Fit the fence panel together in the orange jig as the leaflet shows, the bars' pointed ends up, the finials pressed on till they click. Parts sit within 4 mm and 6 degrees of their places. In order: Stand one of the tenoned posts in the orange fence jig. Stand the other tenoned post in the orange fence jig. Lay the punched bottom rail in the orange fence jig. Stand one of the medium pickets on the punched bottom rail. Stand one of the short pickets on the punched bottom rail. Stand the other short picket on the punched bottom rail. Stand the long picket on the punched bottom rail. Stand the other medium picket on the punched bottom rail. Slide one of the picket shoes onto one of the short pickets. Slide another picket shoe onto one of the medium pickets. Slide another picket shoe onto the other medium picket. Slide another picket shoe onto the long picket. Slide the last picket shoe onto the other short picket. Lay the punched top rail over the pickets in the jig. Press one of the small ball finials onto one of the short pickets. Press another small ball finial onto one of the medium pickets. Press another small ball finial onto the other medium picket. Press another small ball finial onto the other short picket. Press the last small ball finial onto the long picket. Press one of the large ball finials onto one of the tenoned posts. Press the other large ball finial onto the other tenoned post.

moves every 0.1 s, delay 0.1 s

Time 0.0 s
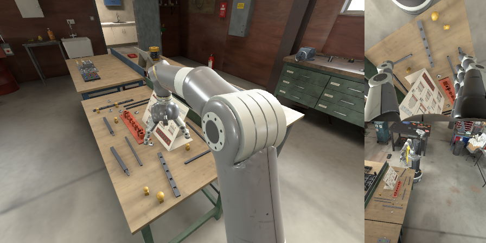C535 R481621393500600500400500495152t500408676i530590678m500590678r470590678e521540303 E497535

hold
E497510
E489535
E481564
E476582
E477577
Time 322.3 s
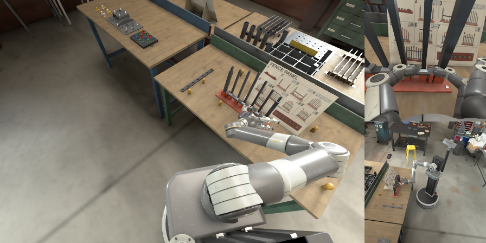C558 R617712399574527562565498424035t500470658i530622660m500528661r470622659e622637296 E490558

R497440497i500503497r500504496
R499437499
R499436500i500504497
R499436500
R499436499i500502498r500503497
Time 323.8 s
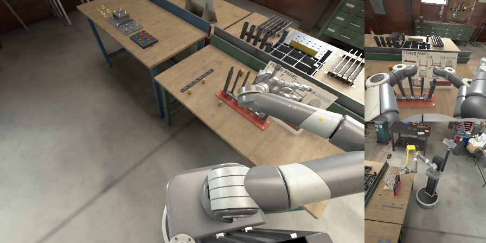C558 R614641396574527562565498424035t500469658i530625657m500528661r470623658e625598281 E490558

B501500499
B505500493
B512500482
B519499470
R501501501 B526499460
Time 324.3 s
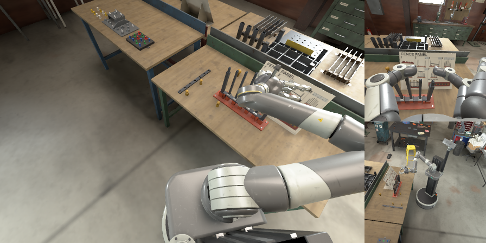C558 R614641396574526562565498424035t500469658i530625657m500528661r470623658e625598281 E490558

B533499451
R500500500 B539498443
B543497434
R501500500 B547497430
B550497427
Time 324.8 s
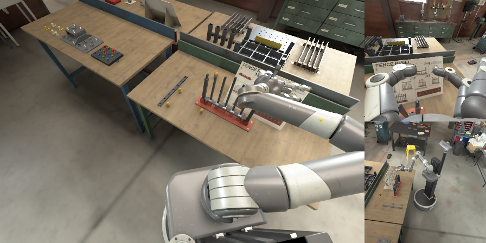C558 R614641396574527562565498424035t500469658i530625657m500528661r470623659e625598280 E490558

B551496424
B551496423
B551496426
B549497428
R500500500 B545497432
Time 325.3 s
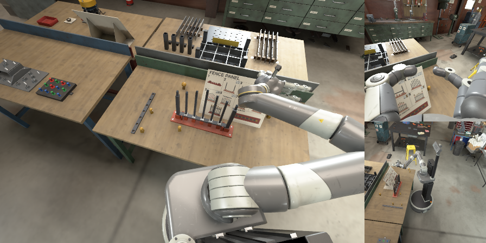C558 R614641396574527562565498424035t500469658i530625657m500528661r470623659e625598280 E490558

B541497437
B537498445
B531498456
R499500500 B524499464
R499500499 B517499475
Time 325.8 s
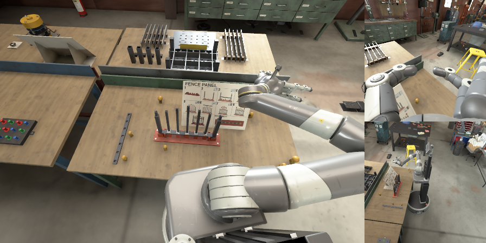C558 R614641395574527562565498424035t500469658i530625657m500528661r470623659e625598279 E490558

Re500504502 B510499485
R498499501
R499499500
hold
hold
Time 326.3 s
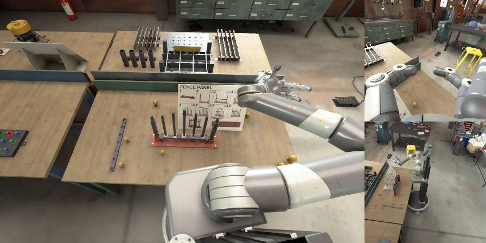C558 R614641396574527562565498424035t500469658i530625657m500528661r470623659e625598281 E490558

hold
hold
R491499503501497501500 B500500500
R482499507502493502500
R470498512504489504500
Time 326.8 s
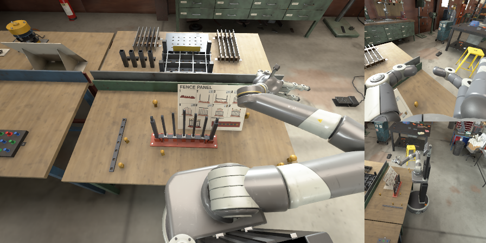C558 R611641397571527565567500426035t500469658i530625657m500528661r470623659e625598281 E490558

R461497516505485505500e500505501
R453497518506482506500e501507500
R449497519507480506500e501507500
R445497520507478507500e501508501
R443497520507477507500e501509502
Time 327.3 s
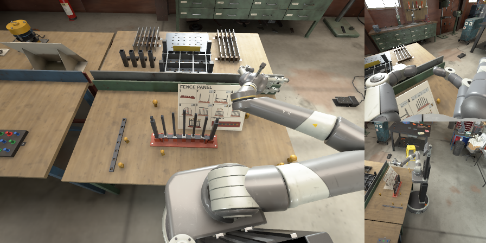C558 R587639407546525585585514450035t500469658i530625657m500528661r470623659e626601282 E490558

R442497520507476507500e501511503
R441498519507475507500
R441499517507475506500
R440500516506475506500
R439500514506474505500
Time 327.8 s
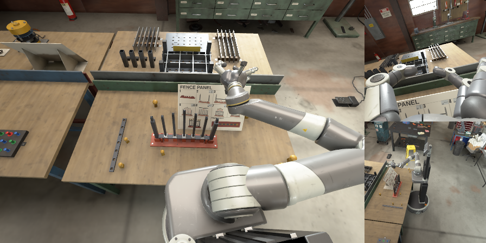C558 R554638418503516599595529493035t500469658i530625657m500528661r470623659e626607286 E490558

R440501512506473505500
R440502510505473504500
R439502507504473503500
R439503504504472503500
R439505500504471501500
